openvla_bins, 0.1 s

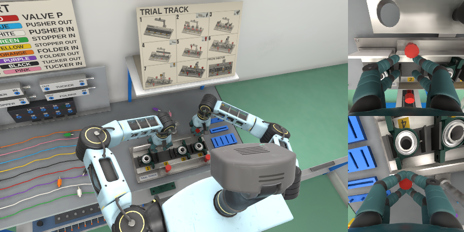R 117 75 1216, -13 57 81, -98 5 -19, 0, tips 19 -4 130, 19 5 130, -19 4 130, -19 -5 130. L -69 141 1137, -15 52 84, 94 -18 28, 25, tips 18 21 131, 19 -21 131, -19 -21 131, -19 21 131. Base. Camera 1107, 15 -52 -84

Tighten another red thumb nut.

128 128 128 128 129 129 0 128 128 128 128 128 128 128 128 128 128 128 128 128 128 128 128 128 128 48 128 128 128 128 128 128 128 128 128 128 128 128 128 128 128
